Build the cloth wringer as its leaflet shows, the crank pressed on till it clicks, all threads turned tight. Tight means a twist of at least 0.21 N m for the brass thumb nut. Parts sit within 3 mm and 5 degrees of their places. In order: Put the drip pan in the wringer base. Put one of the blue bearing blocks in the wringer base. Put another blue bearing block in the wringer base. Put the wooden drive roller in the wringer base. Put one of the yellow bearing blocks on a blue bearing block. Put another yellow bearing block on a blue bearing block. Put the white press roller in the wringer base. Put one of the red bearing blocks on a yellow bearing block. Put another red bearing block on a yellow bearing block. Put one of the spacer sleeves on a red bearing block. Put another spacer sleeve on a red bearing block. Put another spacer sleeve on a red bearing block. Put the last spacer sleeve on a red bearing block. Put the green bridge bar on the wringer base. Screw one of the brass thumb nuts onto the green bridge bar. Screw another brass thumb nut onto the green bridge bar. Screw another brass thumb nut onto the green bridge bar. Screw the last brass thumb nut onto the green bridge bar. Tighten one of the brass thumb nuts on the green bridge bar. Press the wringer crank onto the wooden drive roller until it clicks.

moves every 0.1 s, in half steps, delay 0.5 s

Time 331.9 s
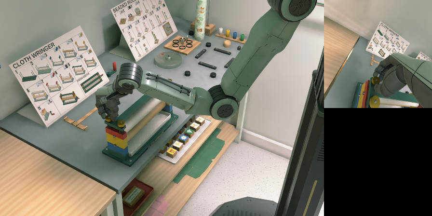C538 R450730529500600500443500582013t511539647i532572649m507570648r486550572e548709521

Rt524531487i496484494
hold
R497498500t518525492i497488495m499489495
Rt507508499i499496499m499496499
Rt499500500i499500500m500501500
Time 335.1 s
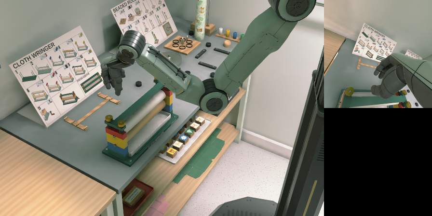C538 R456708548500600500446500584033t519530649i531582650m508582650r486548579e543706527

R533494592500470500500
R532494591500470500500
R529494588500472500500
R525494573500478500500
R518494553500484500500
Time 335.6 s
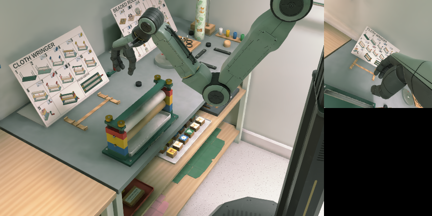C538 R465705573500600500423500564033t519530649i531582650m508582650r486548579e549708541

R509498526
R502500506500498500500
hold
hold
B501500499
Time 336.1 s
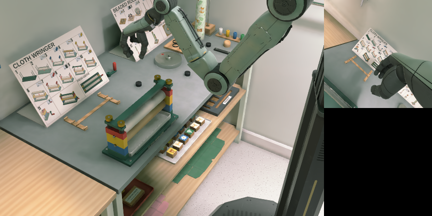C538 R473703597500600500409500541033t519530649i531582650m508582650r486548579e553707556

B507500491
B519500477
R497502503 B531499463
B539498455
R493506507 B540498453
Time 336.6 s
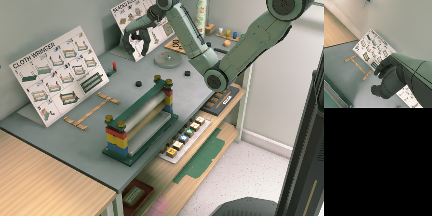C538 R474703601500600500407500537033t519530649i531582650m508582650r486548579e553706558

R500502503500500500500 B536499459
B527499469
R507494495 B514500483
R502496494
R502496494
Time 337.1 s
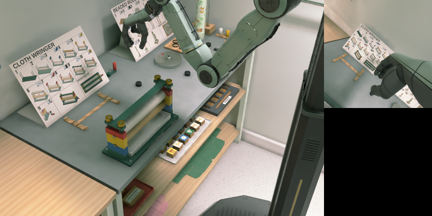C538 R471703618500600500412500547033t519530649i531582650m508582650r486548579e546706568

hold
hold
hold
hold
hold
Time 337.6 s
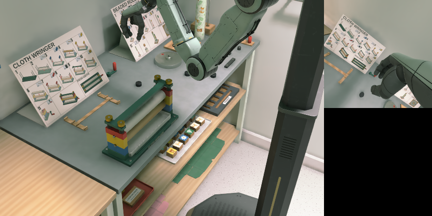C538 R469703635500600500417500555033t519530649i531582650m508582650r486548579e538706577

hold
E511500
E536500
E566500
E587500
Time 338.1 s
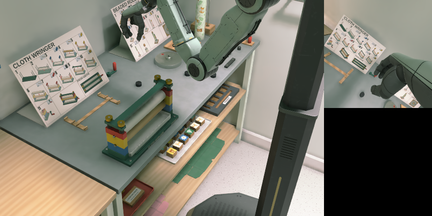C538 R469703635500600500416500555033t519530649i531582650m508582650r486548579e538706577

E590500
E571500
hold
hold
hold
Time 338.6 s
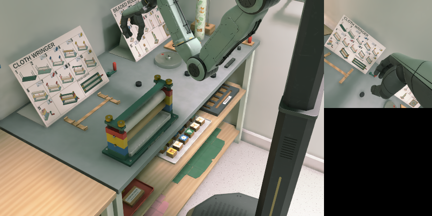C538 R469703635500600500417500555033t519530649i531582650m508582650r486548579e538706577

hold
hold
hold
hold
Rt500499500i499502500
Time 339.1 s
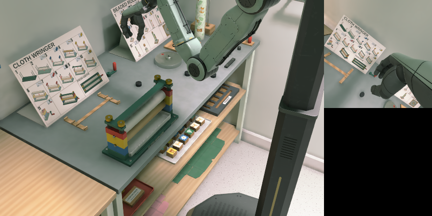C538 R469703634500600500417500555033t519530649i531582650m508582650r486548579e538706577

Rt500491502i498512502m499493496
Rt500477502i496526502m498475474
Rt500465500i493534499m499473456
Rt501470498i494530496m501484455
Rt501480496i493517496m501495472
Rm501498488
Rm500499493
Rm500500495
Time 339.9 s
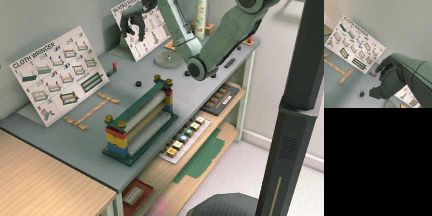C538 R469703634500600500417500555049t519514651i528602653m506562632r486548579e538706577

R498498501t500506501i500497501
R492496506500502500500t500510502i500494502
R486498513502506499500t500512501i500491501
R479508521502510499500t500512500i500490500
R473520527502510499500t500511500i500490500
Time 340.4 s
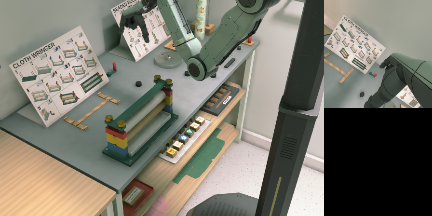C538 R469703634500600500417500555082t520488647i520625648m508552592r486548579e538706577

R467528530504512498500t499510500i499491500
R466532531504514498500t499510500i499490500
R467534530504512498500t500511500i500489500
R467534530504512498500t500510500i500489500
R467536530504512498500t500510500i500489500
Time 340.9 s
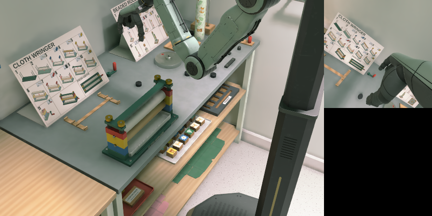C538 R465704638500600501420500559061t520503649i520613650m508552590r486548579e536705578

R468536532504512498500t500509500i500490500
R470536531504514498500t500508500i500490500
R469536529502514499500t501504499i501493499m500500499
R467536530502512499500t500498500i500499500
R467536530504512498500t500500501i500498500
